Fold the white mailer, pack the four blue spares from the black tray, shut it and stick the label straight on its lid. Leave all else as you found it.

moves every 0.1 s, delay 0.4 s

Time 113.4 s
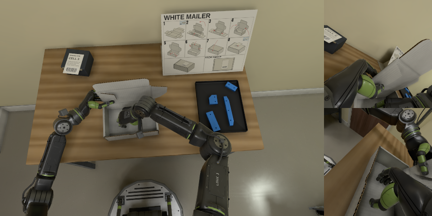C569 R464729314515599499401515504055t515512624i521582625m504582625r487583621l472585609e547682279 L446703335597518513513500401003t515471624i521453625m508452625r488449620l472450609e382714234

R493509499500501497500 L492500499499501500500i497518491r501502499l501501500 B499486504
R492509499 L492500499 B499485504
R491509498500501497500 L491500499 B499485504
R491509498 L490500499500501500500 B499484504
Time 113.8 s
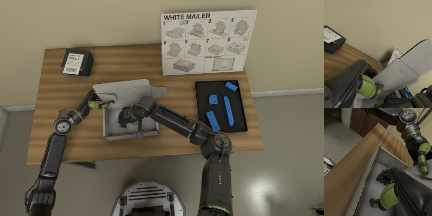C569 R464729314515599499401515504055t515512624i521582625m504582625r487583621l472585609e548682280 L446703336598518513513501401003t515471624i521453624m503452625r488450621l472450609e385714234

R491509498500501496500 L490500499t504469488i497517491m503513492l501502499 B500484504
R491509498500502496500 L490500499499501500500 B500484504
R491509499 L491500499499501500500 B499484504
R491509499i500508501 L491500499 B499484504
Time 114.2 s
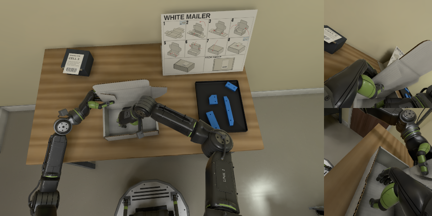C569 R464729314514599499401514504055t515512624i521582625m504582625r487583621l472585609e549682282 L446703335598518513513501401003t514471624i521454624m503452625r488450621l472450610e389713232

R492509498501501497500 L491500499500501500500m502514491 B499485504
R493509498 L492500499499502500500 B500486504
R493509499500501497500 L493499499 B500486504
R493509499 L493499499 B500487504
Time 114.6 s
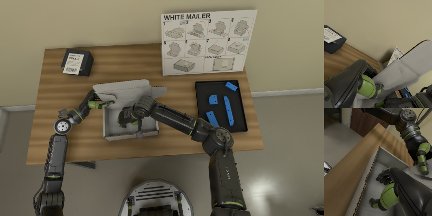C569 R464729314515599499401515504055t515512624i521582625m504582625r487583621l472585609e549682284 L446703336598517513513501401003t515471624i521453624m503452625r488450621l472450609e395712231

R495509499i500508500 L494499499500501500500 B499489503
R496509499 L495499499 B499490502
R497509498500501496500 L496499498i497516492m501515490l500501500 B500491502
R499509498 L498499498 B500493502
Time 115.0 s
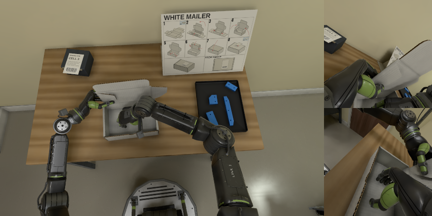C569 R464729314514599499401514504055t515512624i521581626m504582625r487583621l472585609e550682285 L446703336598518513513500401003t515471624i521454624m505452625r488450621l472450609e399711231

R500509499 L500499499 B500495502
R501509499 L501499499 B500497501
hold
Ri500507499
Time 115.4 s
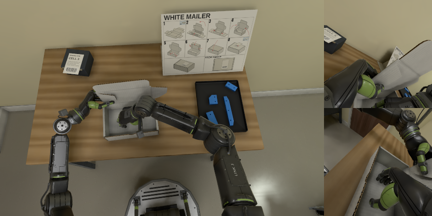C569 R465729314515599499401515504056t515512624i521583626m504582625r487583621l472585609e551682286 L446703336598518513513501401003t515471624i522453624m504452625r488450621l472450609e403710231

Lm502516489l501502499
hold
hold
R501502499500500500500i499506501m500500501 L499499498500500500500t502479494i498510495m501511493r500501500l500501500
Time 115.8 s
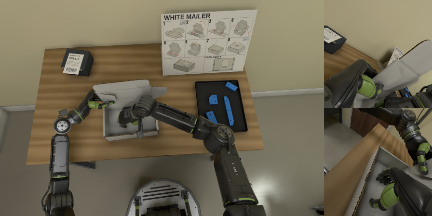C569 R465729314515599499401515503056t515512624i521582626m504582625r487583621l472585609e551682286 L446703336598518513513501401003t515471624i522454624m504452625r488450621l472450610e404710231

R501505499 L497499497t500495499i499502499m500503499r500501500l500501500
R501506499 L496499496t500501500i500499501m500498500r500498500l500498500
L496499495499500500500t500503500i500497501m499496500r500496500l501498500
R503506500 L495499495t500506499i500493500m500492499r499489501l500491500
L494499496t500510500i500479500m500482499r499485500l500480500
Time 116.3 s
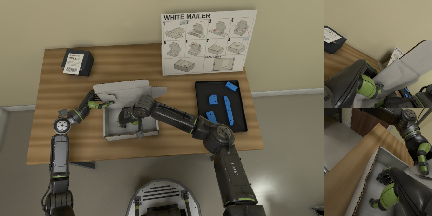C569 R464729314514599499401514503056t515512624i521583625m504582625r487583621l472585609e551682286 L446703336598518513513501401003t515472624i522454624m504453625r488450621l472450609e404710231

Ri499504500 L493499496t500508500i499480497m500481499r500490500l500483499
L493500496i498482497m500489500r500493500
Ri499504501 L492500495t500502500i499496500m500498500
Ri499504501 L491499495t500499500i500502502l499500500
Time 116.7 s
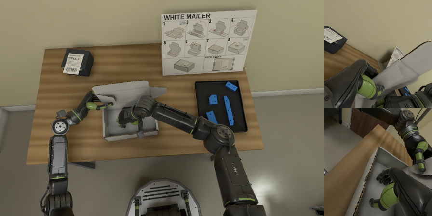C569 R464729314513599499401513503056t515512624i521583625m504582625r487583621l472585609e551682286 L444703334598517513513501401013t515476624i522449626m504447625r488445621l473446610e403710230

Ri499504501 L489499495t501498500i500505502r500499500l500501500
L487499495t501497500
Ri499504500 L484499495t500497500
R504505500 L480499495t500497500m500501501
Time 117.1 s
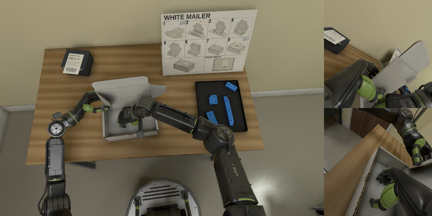C569 R464729314513599499401513503055t515512624i521583625m504581625r487583621l472585609e551682286 L440703332598517513513500401041t515485624i521428623m504431625r488433621l473429609e402710228

R506499499 L472499494t500494500
R509489499501501497500i499503500 L465498493t500492500
R513473499501501497500 L463497491500501502500
R516458498i501497500 L467497489500501504500
